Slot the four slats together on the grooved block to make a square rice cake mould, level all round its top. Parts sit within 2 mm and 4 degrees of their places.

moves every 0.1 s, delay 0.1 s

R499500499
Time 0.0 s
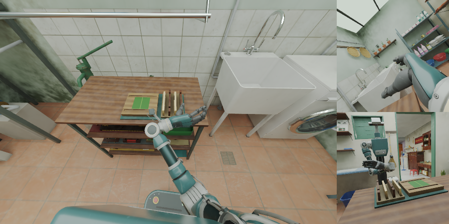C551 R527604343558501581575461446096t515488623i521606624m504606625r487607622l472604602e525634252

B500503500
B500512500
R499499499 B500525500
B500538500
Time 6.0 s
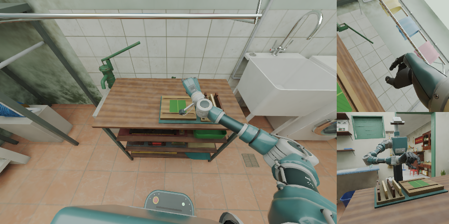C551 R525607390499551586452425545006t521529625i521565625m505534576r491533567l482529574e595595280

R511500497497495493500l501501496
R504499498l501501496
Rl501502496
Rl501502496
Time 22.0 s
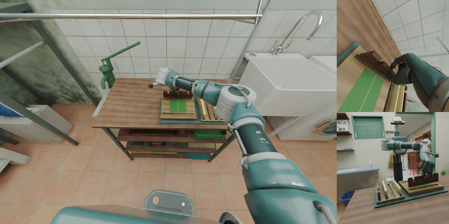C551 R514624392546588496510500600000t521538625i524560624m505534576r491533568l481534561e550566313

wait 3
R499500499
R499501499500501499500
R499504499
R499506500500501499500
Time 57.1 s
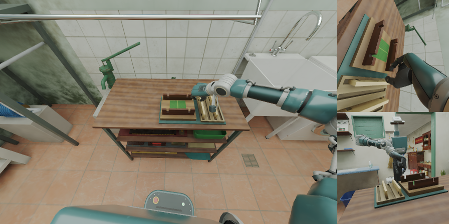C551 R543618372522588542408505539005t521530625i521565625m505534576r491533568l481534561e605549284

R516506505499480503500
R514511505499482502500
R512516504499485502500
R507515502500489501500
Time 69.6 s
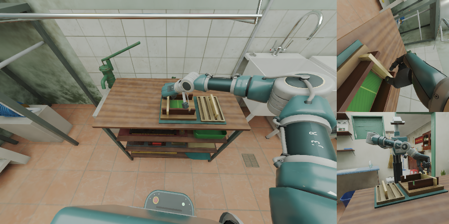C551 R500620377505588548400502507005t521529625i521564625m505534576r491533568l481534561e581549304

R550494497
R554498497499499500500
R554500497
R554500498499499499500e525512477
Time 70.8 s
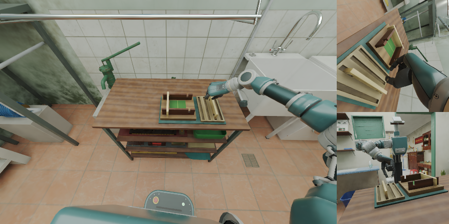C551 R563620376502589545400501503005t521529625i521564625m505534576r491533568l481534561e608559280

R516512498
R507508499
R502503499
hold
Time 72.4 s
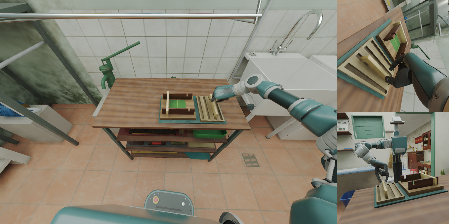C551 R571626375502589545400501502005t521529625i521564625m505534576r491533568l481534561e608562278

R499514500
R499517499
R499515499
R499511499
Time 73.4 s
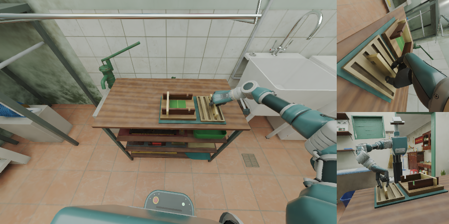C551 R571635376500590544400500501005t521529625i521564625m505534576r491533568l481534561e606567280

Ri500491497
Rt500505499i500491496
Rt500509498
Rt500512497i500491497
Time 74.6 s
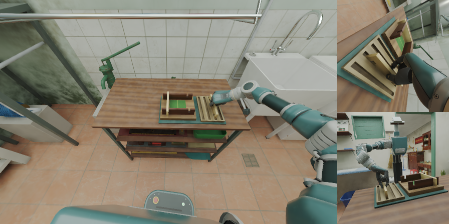C551 R571635376501590544400500501000t522537626i523559623m505534576r491533568l481534561e606567280

R499470499e503485500
R499466499
R499471498
R499483498
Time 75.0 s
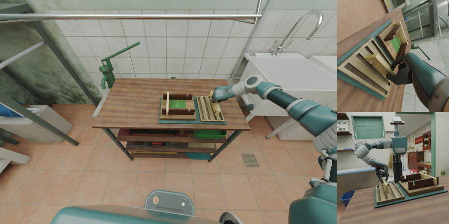C551 R571625376501590544400500501000t522537626i523559623m505534576r491533568l481534561e608562279

hold
hold
hold
hold
R495496499
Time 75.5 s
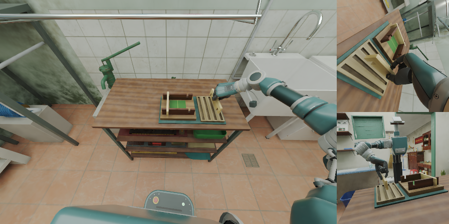C551 R571621375500590544400500501000t522537626i523559623m505534576r491533568l481534561e609561278

R490491499
R476484500501501499500
R463480500501501498500
R451482500501501498500e493486511
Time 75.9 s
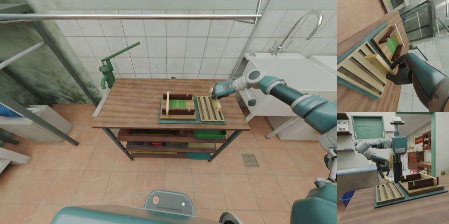C551 R567618376501590544400500501000t522537626i523559623m505534576r491533568l481534561e608560279

R446487500501501498500e490485514
R445494499501502498500e487488518
R447497500501502498500e485491518
R453500499e484492518
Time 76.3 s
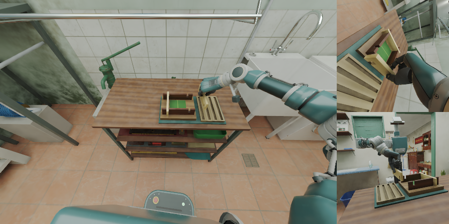C551 R547613376505589545400504503000t522537626i523559623m505534576r491533568l481534561e605553284

R461500499500501499500
R474502499500501499500
R484502499
R493502499
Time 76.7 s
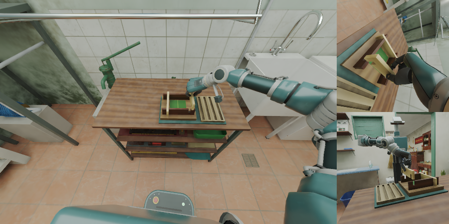C551 R532613376507589545400506505000t522537626i523559623m505534576r491533568l481534561e599550291

R496502499
hold
hold
hold
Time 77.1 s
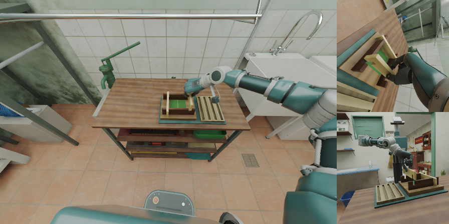C551 R530614376507589545400505505000t522537626i523559623m505534576r491533568l481534561e598551292

hold
hold
R500499499
hold
R500500499
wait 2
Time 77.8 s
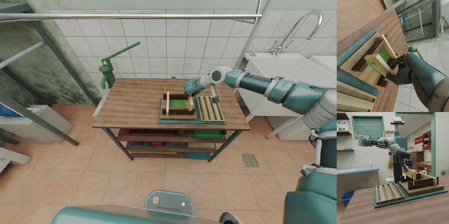C551 R530614376507589545400505505000t522537626i523559623m505534576r491533568l481534561e598551291

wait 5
R498500500
R498503500500501499500
R498506500
R499507500
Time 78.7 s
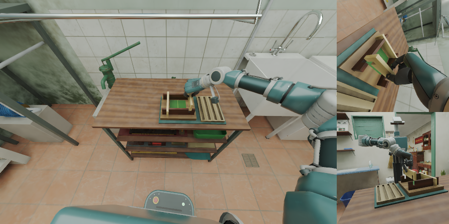C551 R530615377508589545400506506000t522537626i523559623m505534576r491533568l481534561e598551292

R499509499
R499511499
R499513499
R499511499
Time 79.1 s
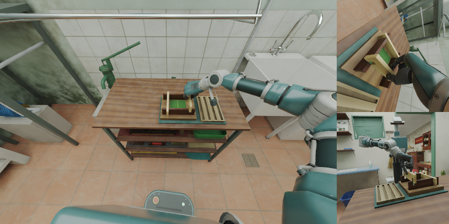C551 R530620377508589545400506506000t522537626i523559623m505534576r491533568l481534561e597553292

R499509499501500500500
R499507499
R499505499
R499503499
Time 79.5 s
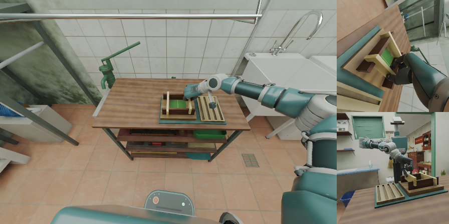C551 R530623377508588546400506506000t522537626i523559623m505534576r491533568l481534561e597555292

R499503499
R499502499
hold
hold
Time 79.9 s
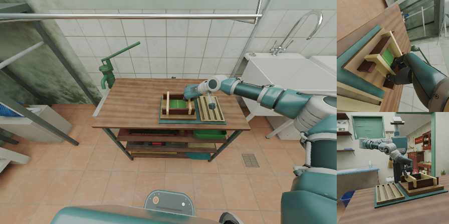C551 R530625377508588546400506506000t522537626i523559623m505534576r491533568l481534561e597556293

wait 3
R499502498
R498504498
R499507498501500500500e499501501
R499508499e498502502
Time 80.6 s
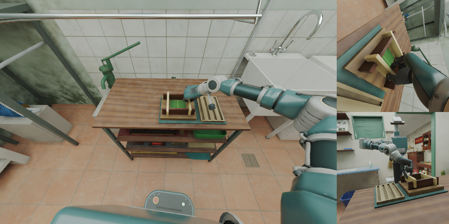C551 R530626377508588546400506506000t522537626i523559623m505534576r491533568l481534561e597557293

R499508499
R499508499
R499505499
R498503499
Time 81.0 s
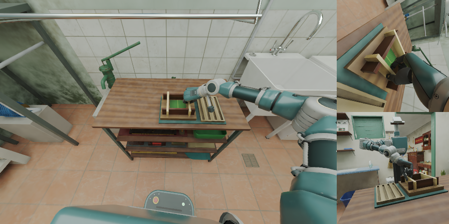C551 R530630377508588547400506506000t522537626i523559623m505534576r491533568l481534561e596557293

hold
hold
hold
Rt503494499i499504499
Rt505496498
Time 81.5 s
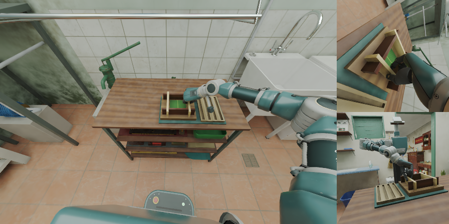C551 R530630377508588547400506506000t521537626i523559623m505534576r491533568l481534561e596558293

Rt507496498i498504500
Rt503492499i499504499
Rt497494501i500505502
Rt494497501i500500501
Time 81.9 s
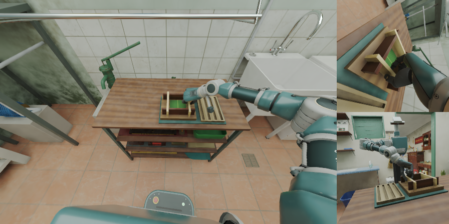C551 R530630377508588547400506506002t527532624i521563622m505534576r491533568l481534561e596558293

Ri500496501
Ri500496500
Rt499501500i500499501
hold
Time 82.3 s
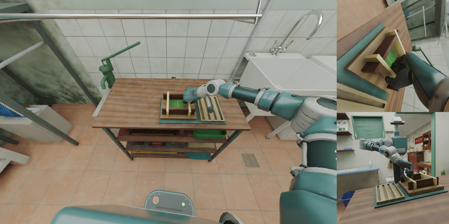C551 R530630377508588547400506506004t522529625i521562623m505534576r491533568l481534561e596558293

hold
R499496499i500502501
R499491499
R499480498
R500470498
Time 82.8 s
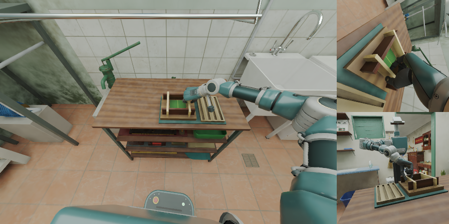C551 R530628377508588547400506506005t521529625i521565625m505534576r491533568l481534561e596557293

R501460498
R503454499e505477494
R506454499e505479494
R507458499500500499500e505482493
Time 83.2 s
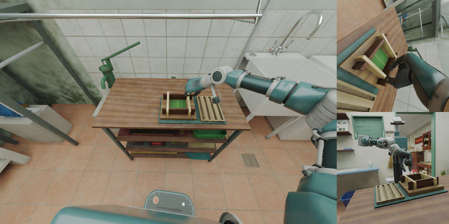C551 R531611377508588547400506506005t521529625i521565625m505534576r491533568l481534561e599550291

R507468498
R506477498
R504487499
R502494499
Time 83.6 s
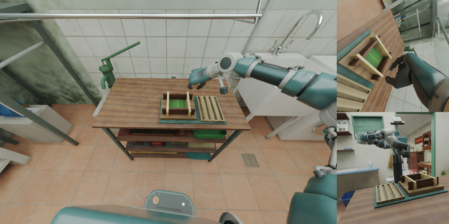C551 R535599376508588547400506506005t521529625i521565625m505534576r491533568l481534561e600544288

R500498499
hold
hold
hold
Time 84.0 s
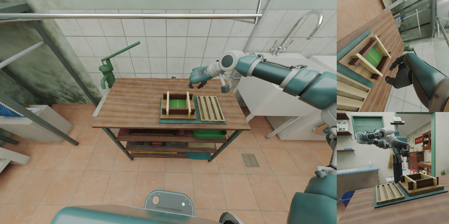C551 R535598376508588547400506506005t521529625i521565625m505534576r491533568l481534561e601544288

hold
hold
hold
hold
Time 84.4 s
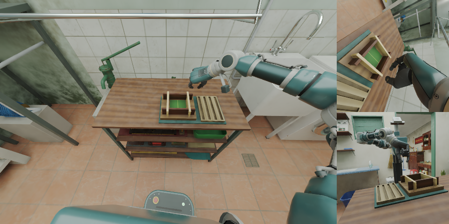C551 R535598376509588547400506506005t521529625i521565625m505534576r491533568l481534561e601544288

hold
hold
hold
hold
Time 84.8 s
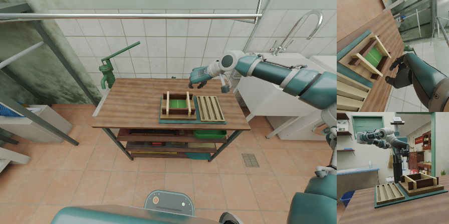C551 R535598376509588547400506506005t521529625i521565625m505534576r491533568l481534561e601544288

done
